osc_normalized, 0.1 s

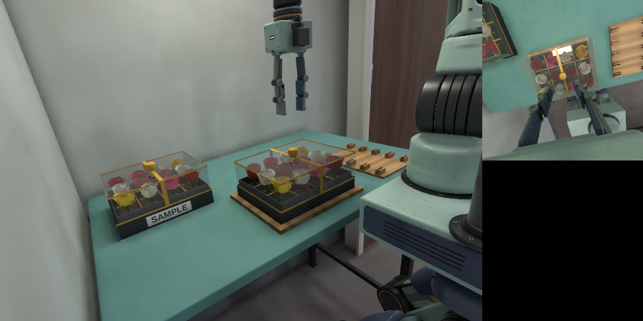R 328 119 255, 0 2 -100, 0 -100 -2, 52. Base. Camera -174 558 371, 82 -45 -35, -52 -84 -12

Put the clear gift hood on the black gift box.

[-0.001, -0.002, 0.012, 0.000, 0.000, 0.000, 0.25, 0.000, 0.000, 0.000]
